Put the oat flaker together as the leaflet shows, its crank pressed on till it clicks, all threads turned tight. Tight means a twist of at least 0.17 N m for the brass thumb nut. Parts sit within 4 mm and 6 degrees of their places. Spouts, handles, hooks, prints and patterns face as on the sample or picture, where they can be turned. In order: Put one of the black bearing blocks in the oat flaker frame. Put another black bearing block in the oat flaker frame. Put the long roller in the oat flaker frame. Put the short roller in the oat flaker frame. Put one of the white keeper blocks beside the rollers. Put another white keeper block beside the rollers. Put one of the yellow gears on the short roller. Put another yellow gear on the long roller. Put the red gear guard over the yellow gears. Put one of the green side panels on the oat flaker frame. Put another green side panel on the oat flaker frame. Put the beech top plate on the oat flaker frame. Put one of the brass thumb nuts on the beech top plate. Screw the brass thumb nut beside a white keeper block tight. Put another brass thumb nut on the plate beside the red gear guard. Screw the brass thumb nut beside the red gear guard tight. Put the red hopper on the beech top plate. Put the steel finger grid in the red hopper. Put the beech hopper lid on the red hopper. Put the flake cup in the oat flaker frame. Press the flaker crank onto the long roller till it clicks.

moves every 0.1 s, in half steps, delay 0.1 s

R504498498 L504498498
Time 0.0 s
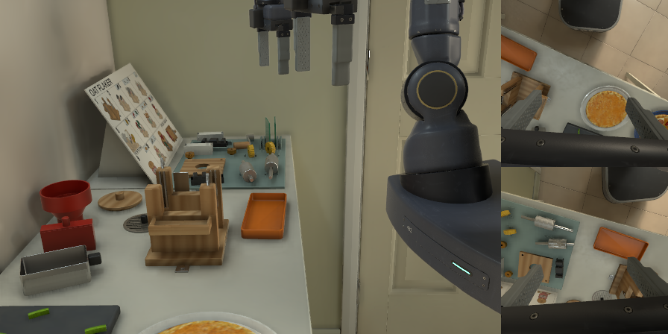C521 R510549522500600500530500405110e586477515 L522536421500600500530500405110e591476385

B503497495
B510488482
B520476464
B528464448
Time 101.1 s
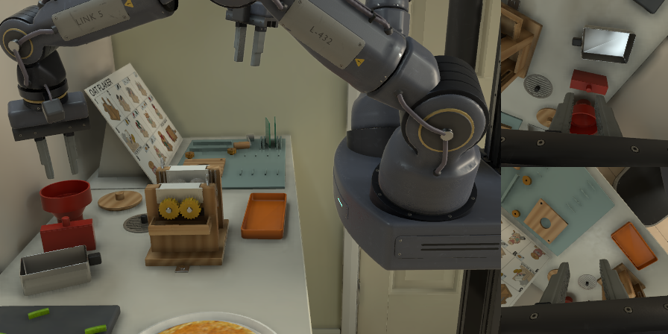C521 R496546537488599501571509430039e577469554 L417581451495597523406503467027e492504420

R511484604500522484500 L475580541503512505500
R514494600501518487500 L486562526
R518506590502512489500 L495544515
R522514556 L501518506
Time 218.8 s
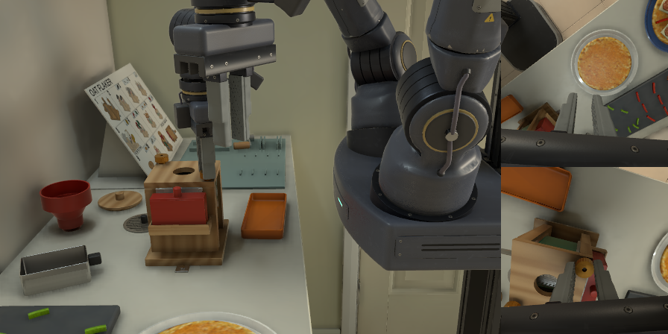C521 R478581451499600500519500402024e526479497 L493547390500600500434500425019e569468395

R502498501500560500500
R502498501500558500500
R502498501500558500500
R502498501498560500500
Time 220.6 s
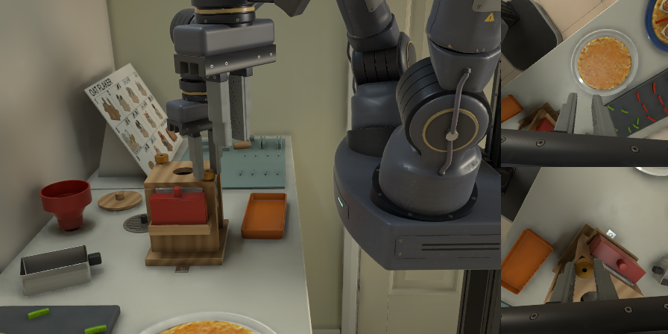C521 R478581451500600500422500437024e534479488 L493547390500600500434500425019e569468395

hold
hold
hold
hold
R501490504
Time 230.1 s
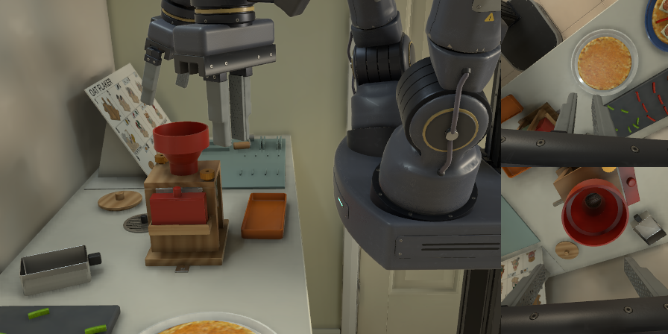C521 R456552474472594518465508407102e539473498 L493547390500600500434500425019e569468395

R446578548493476479500
R455588544493476479500
R461594536491478481460
R468602530491478481460e423552514
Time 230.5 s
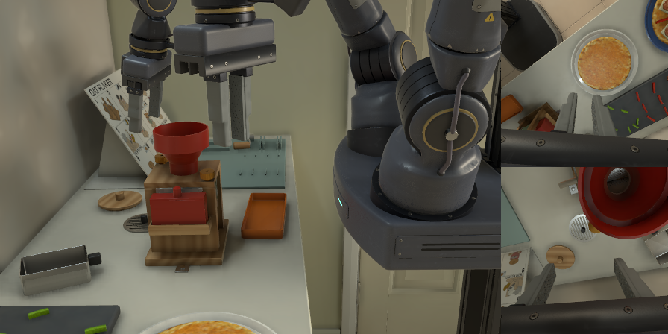C521 R446571483485598510482507402062e521481503 L493547390500600500434500425019e569468395

R475602524491478481465e427556513
R482608519491476481500
R487608513490478484500
R494602508491484490500
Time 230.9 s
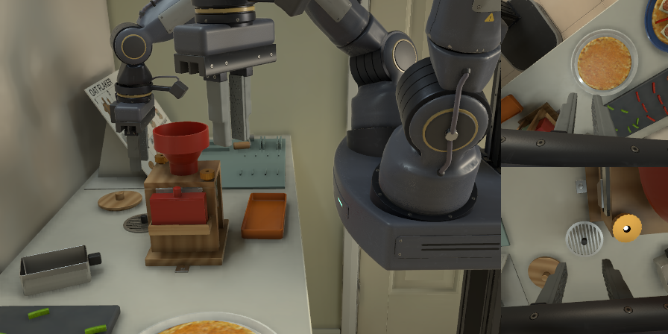C521 R441593486497600502499502400031e506493506 L493547390500600500434500425019e569468395

R499596506494490493500
R501572504
R500548502
R502520501
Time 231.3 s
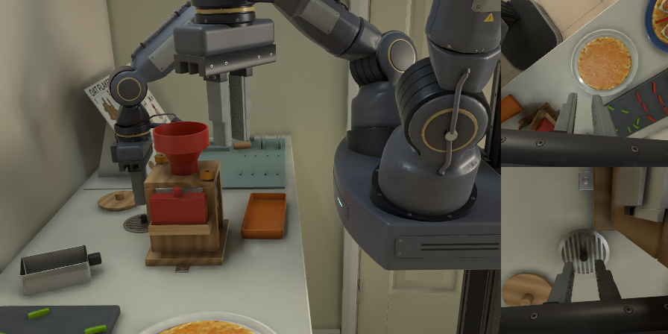C521 R440609487501600500503500400027e499502506 L493547390500600500434500425019e569468394

R502506501
hold
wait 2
R500508502
R501520504
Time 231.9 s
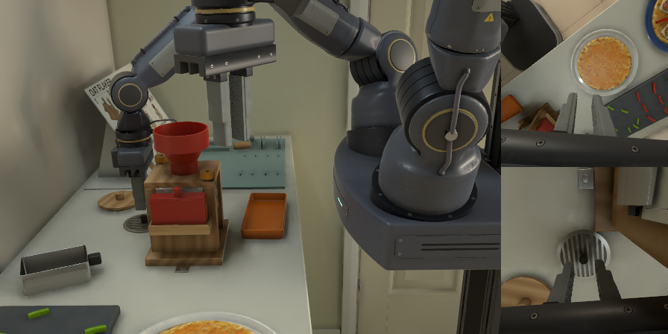C521 R440610487500600500503500400027e499503506 L493547390500600500434500425019e569468395

R501536504
R500540502
R502532501
R502518501
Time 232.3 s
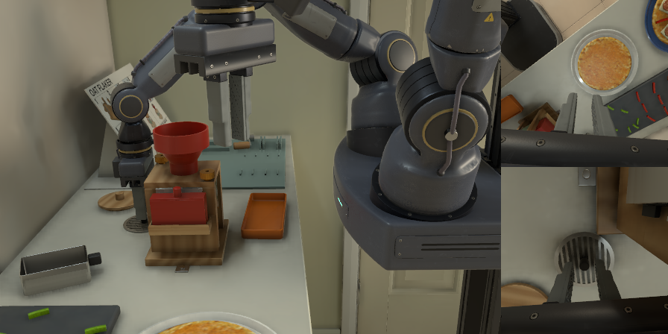C521 R440617487501600500503500400027e496507505 L493547390500600500434500425019e569468395

hold
hold
R500498502502500500482
hold
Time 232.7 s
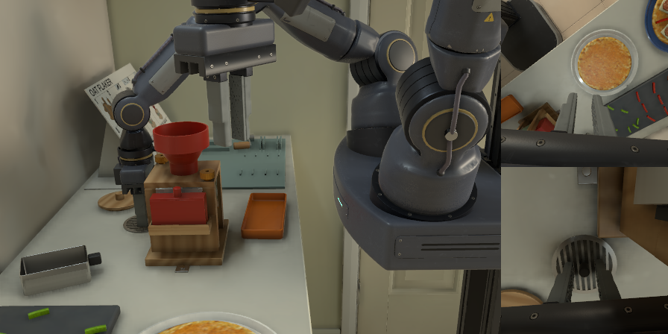C521 R440619487500600500503500400027e496508505 L493547390500600500434500425019e569468394

hold
R502498501
hold
hold
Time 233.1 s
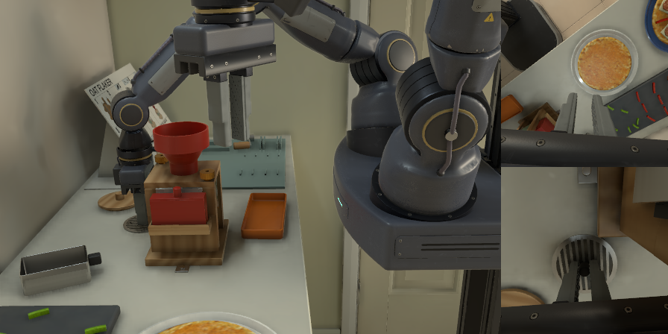C521 R440619487501600501503501400013e496508505 L493547390500600500434500425019e569468395

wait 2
R502492501
R502486501
R500480502
R500476502
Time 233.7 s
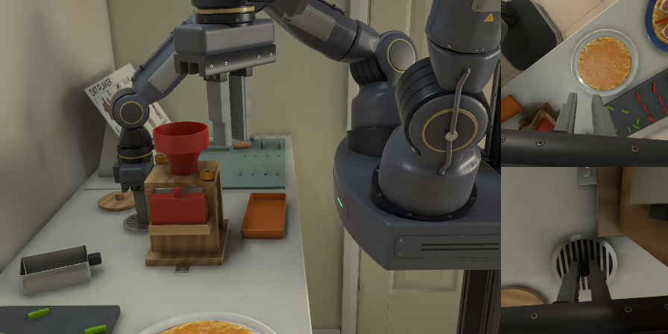C521 R440617487501600500503500400013e497507505 L493547390500600500434500425019e569468394

R502474501
R502474501
R502474501
R500474502
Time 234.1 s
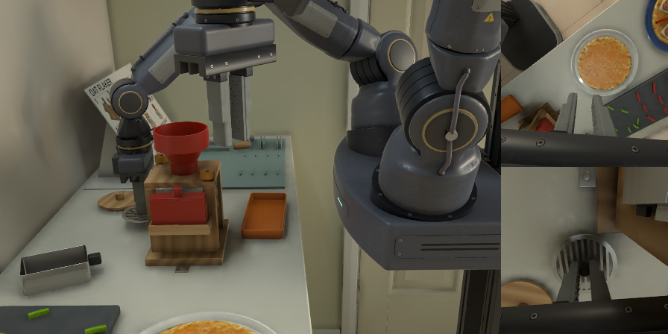C521 R440612487501600500503500400013e498504506 L493547390500600500434500425019e569468394

R502474501
R502472501
R502470501
R500462502
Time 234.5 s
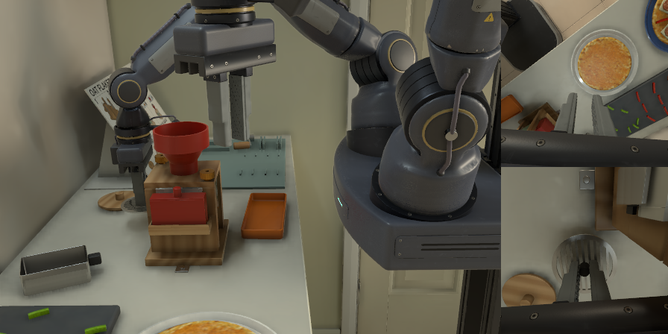C521 R440607487501600500503500400013e500501506 L493547390500600500434500425019e569468395

R502440501
R506416499
R509394496498502500500
R511386493
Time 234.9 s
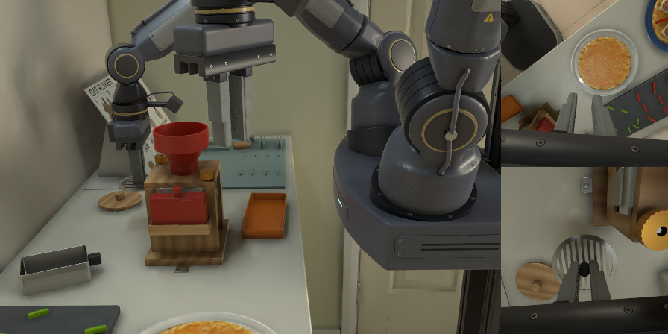C521 R441591487500600500503500400013e505493508 L493547390500600500434500425019e569468394

R512384491500504500500
R518386488
R522390482500502500500
R528388479500502500500
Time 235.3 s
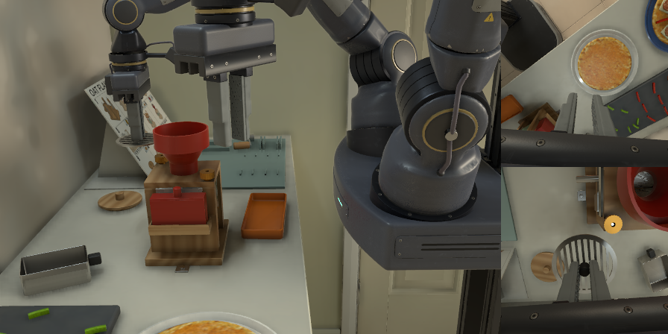C521 R444567484500600500501500400013e514484510 L493547390500600500434500425019e569468395

R535394473500502500500
R540400468500504500500
R553412456
R563434446500502498500
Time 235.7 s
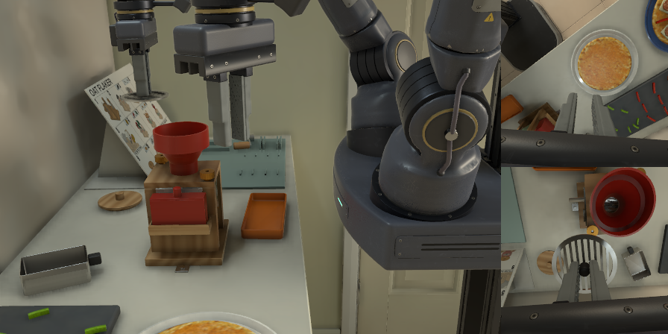C521 R452547477500600500498500400013e523478510 L493547390500600500434500425019e569468395

R573476437500502498500
R569520438e538484477
R555562454500502500500
R531580474
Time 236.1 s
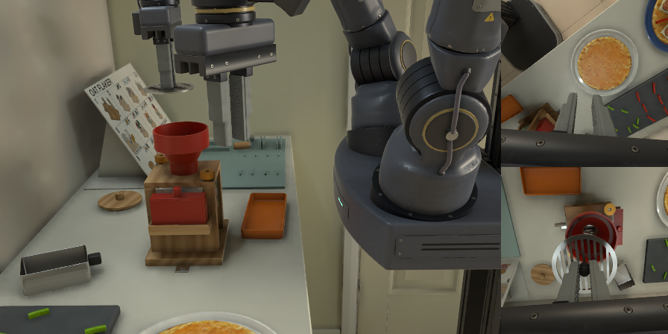C521 R465549464501600500497500400013e530474505 L493547389500600500434500425019e569468395

R515574492498502500500
R506546499
R504522501
hold
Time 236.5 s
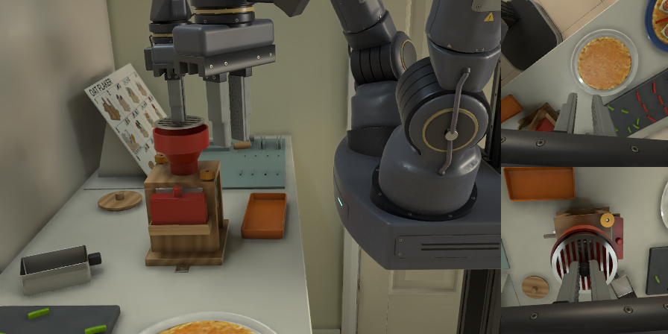C521 R467561463500600499496499400013e529475504 L493547390500600500434500425019e569468395

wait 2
R501500504
R499504506502500500500
R501510506
R501514504
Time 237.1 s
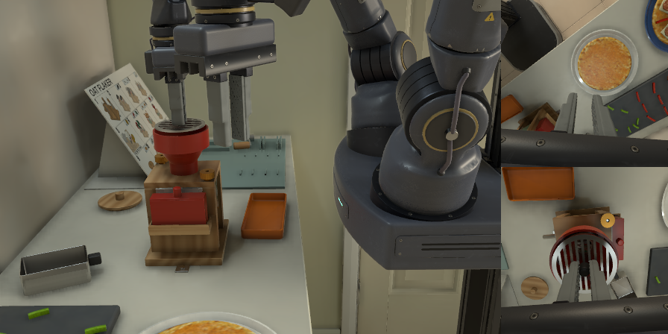C521 R467561463501600500496500400013e528476503 L493547390500600500434500425019e569468395

R502524501
R502532501
R502530501
R502520501
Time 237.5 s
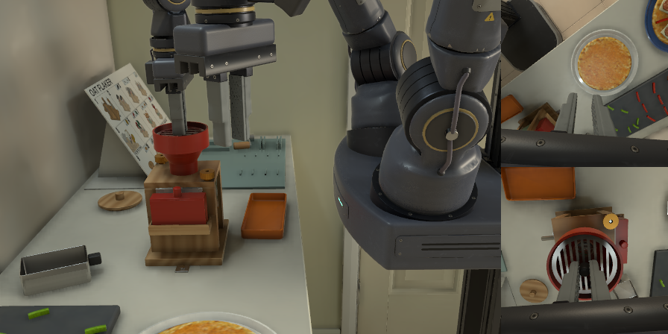C521 R467567463501600501496501400013e527477502 L493547390500600500434500425019e569468395

R502508501
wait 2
R502498501500500500510
R502498501500500500507
hold
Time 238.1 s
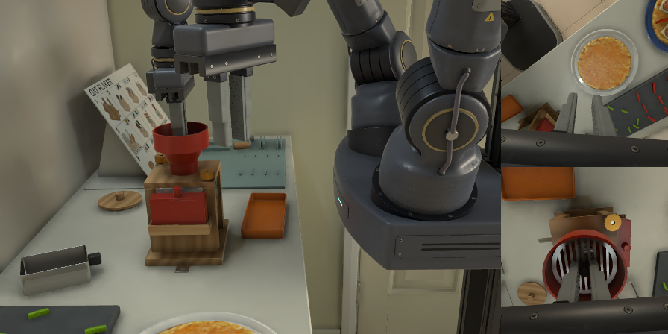C521 R467569463501600500496501400013e526478502 L493547390500600500434500425019e569468395

hold
hold
hold
R501492504
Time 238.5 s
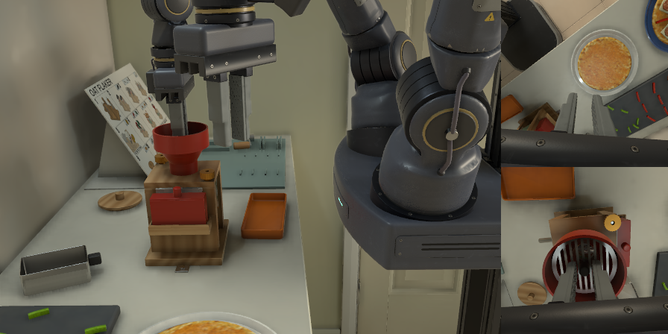C521 R467569463501600500496501400020e526477502 L493547390500600500434500425019e569468395

R501476504
R491460514
R475450533
R452458557500500500513
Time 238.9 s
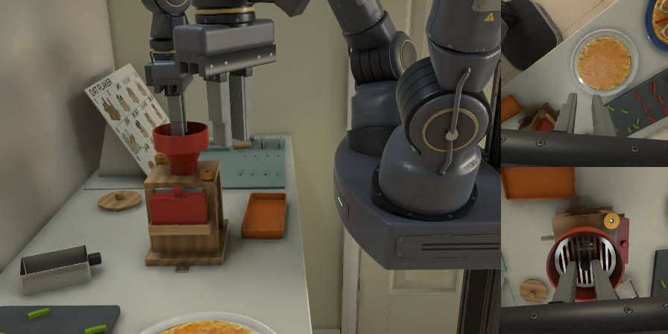C521 R465564465501600500496501400020e527476504 L493547389500600500434500425019e569468395

R436476575
R428496585
R426512588
R426526586
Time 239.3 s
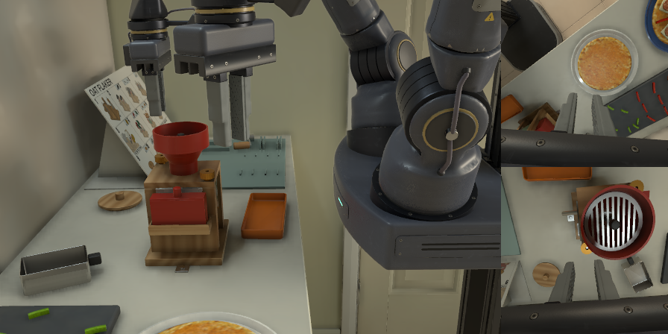C521 R452560480501600500496500400033e519480510 L493547390500600500434500425019e569468395

R431536580
R436546575
R436558575
R442568567499500502500
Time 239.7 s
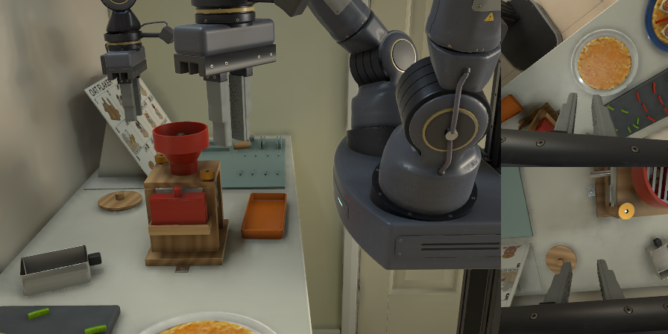C521 R437568496501600500496500400033e508489515 L493547390500600500434500425019e569468395

R449578562
R455586554
R460596547
R470600536
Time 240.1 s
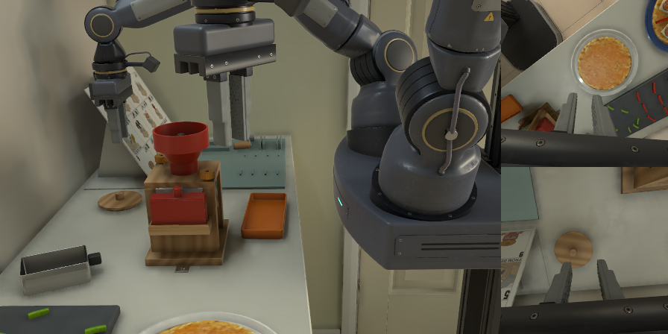C521 R426585509501600500496500400033e497501519 L493547390500600500434500425019e569468394

R478600528
R488586517
R496560507
R500536502
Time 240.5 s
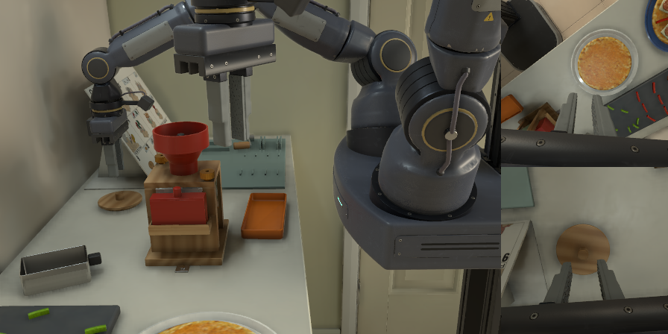C521 R421605513501600500496500400033e491512520 L493547390500600500434500425019e569468394

hold
hold
hold
R502498501
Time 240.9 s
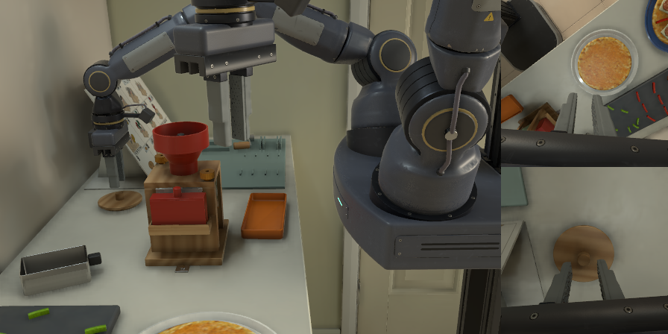C521 R421608513500600500496500400033e491513520 L493547390500600500434500425019e569468394

R502500501
R502506501
R503516503
R503532503
R502540501
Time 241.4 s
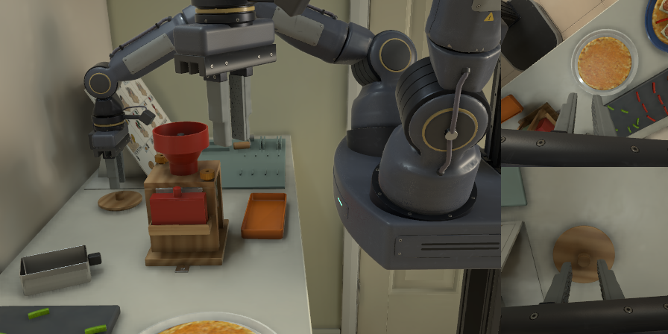C521 R421610514500600500496500400033e490515520 L493547390500600500434500425019e569468395

R502536501
R500522500
R500510502
R502504501
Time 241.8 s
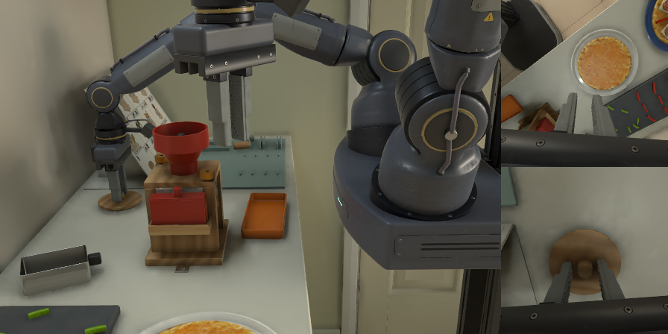C521 R421617514501600500496500400033e489519520 L493547390500600500434500425019e569468394

hold
R502498501500500500482
hold
hold
R502500500
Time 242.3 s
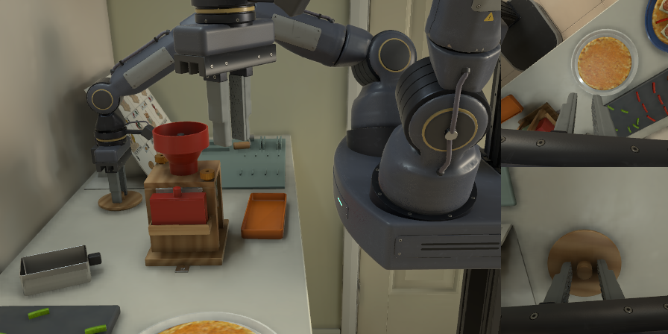C521 R421617514501600500496500400031e489519520 L493547390500600500434500425019e569468394

hold
hold
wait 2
R502486501
R502466501
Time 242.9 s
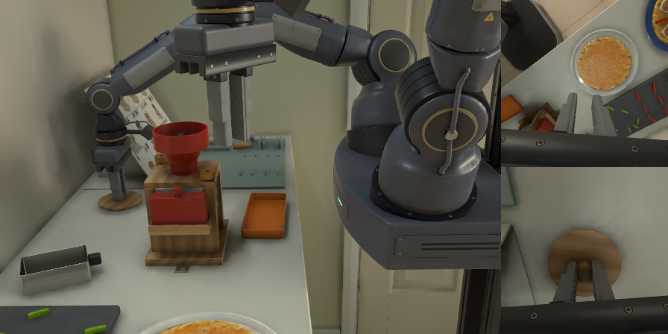C521 R422617514501600500496500400018e489518520 L493547390500600500434500425019e569468395

R505434497
R512414491
R519398483
R525394476e536436485
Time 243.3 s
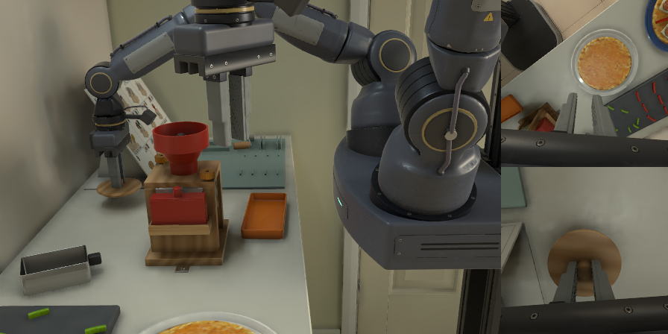C521 R423603512500600500496500400018e494508520 L493547390500600500434500425019e569468394

R531396468e541436482
R536400463
R541404457
R547412454
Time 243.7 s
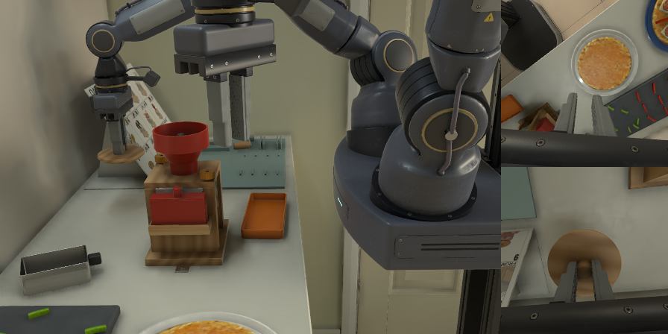C521 R429582505500600500496500400018e503494517 L493547390500600500434500425019e569468394

R551416447
R554422444
R559430438
R564436433
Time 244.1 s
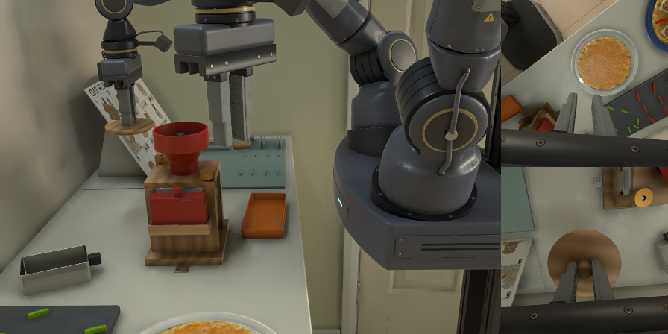C521 R439566494500600500496500400018e513484513 L493547390500600500434500425019e569468395

R567446428
R571454426
R572464423
R572476423
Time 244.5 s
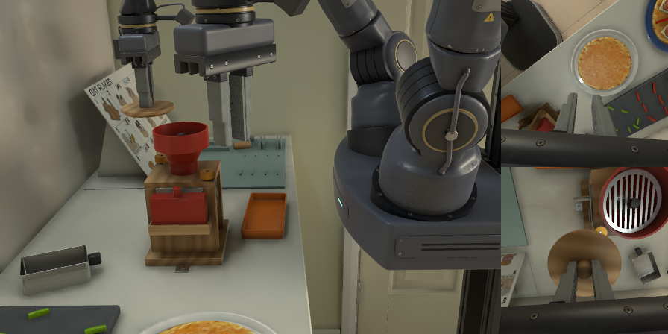C521 R453555479500600500496500400018e524477509 L493547390500600500434500425019e569468395

R569494426
R563512436
R542526459
R519528485
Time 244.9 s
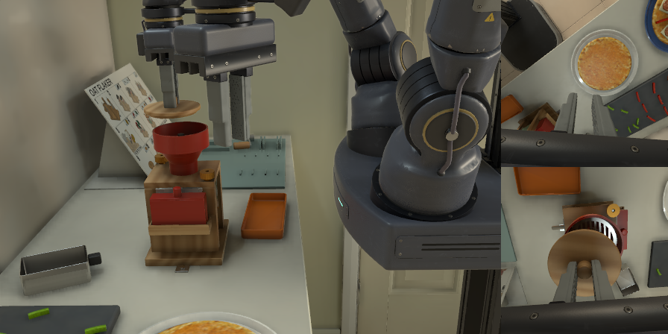C521 R466555464500600500496500400018e530475505 L493547390500600500434500425019e569468395

R504520499
hold
R502498501
hold
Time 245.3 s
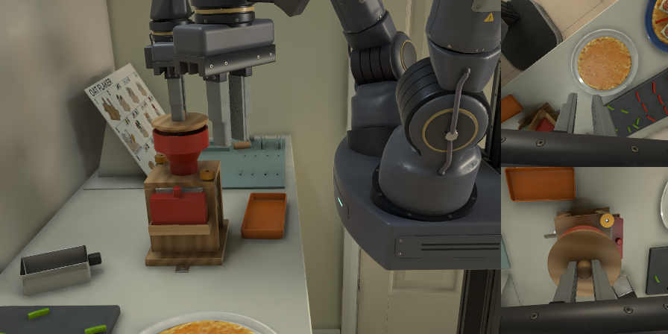C521 R467559463501600500496500400018e529475504 L493547390500600500434500425019e569468395

R503498503
R501502504
R499504504
R501506504500500498500
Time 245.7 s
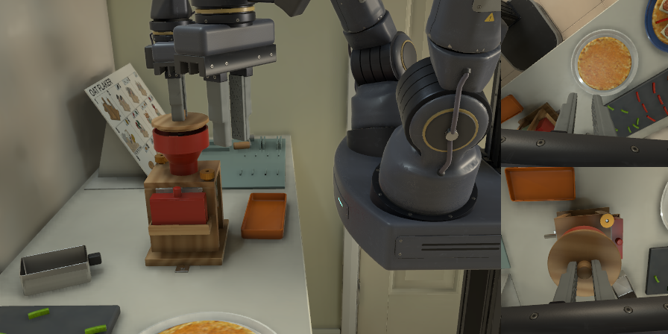C521 R467559463500600500496500400018e529475504 L493547390500600500434500425019e569468395

R502508501
R502510501
R502510501
hold
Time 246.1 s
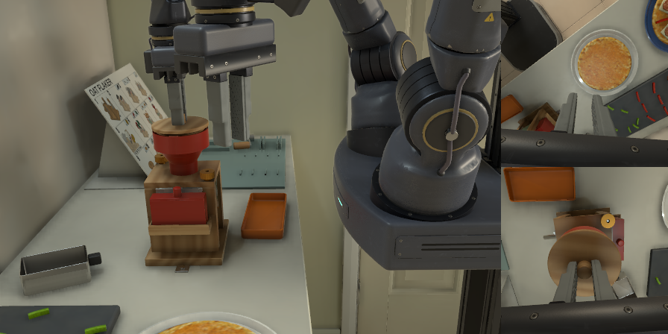C521 R467561463501600500496500400018e528476504 L493547390500600500434500425019e569468395

hold
hold
R503500503500500500510
R503500503500500500507
hold
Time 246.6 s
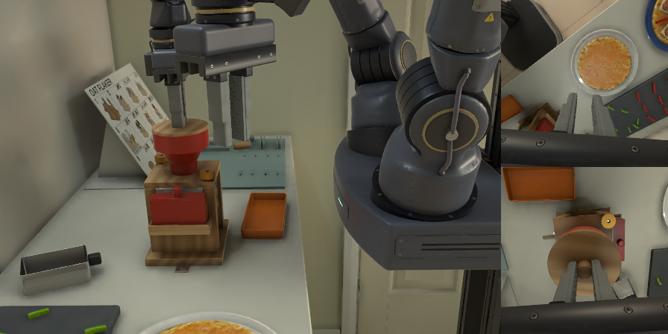C521 R467562463501600500496500400018e528476504 L493547390500600500434500425019e569468395

hold
hold
hold
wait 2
R502484501 L490500511
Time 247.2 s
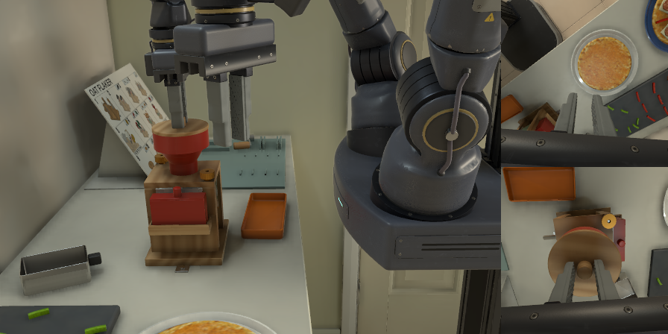C521 R467562463501600500496500400025e528476504 L493547390500600500434500425019e569468395

R503466505 L475502523500496500500
R508448525 L452506540500490500500
R516440552 L435514555500482498500
R527448580 L423520564501472498500
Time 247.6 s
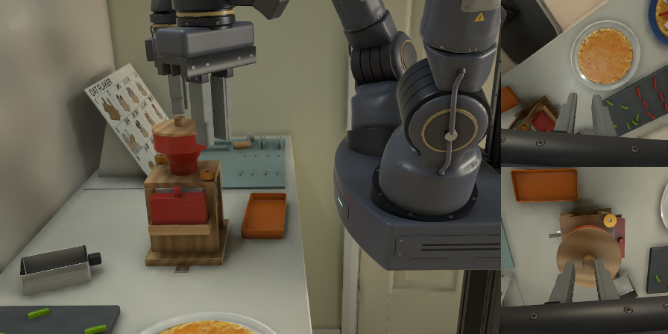C521 R468553468501600500496500400025e532473509 L484549397501600500439500421019e558468396

R534468599 L419526565501466498500
R538480608500500500500 L417530565501462496500
R539486610 L419534565499462496511
R539490610e553482566 L420538562500462498500
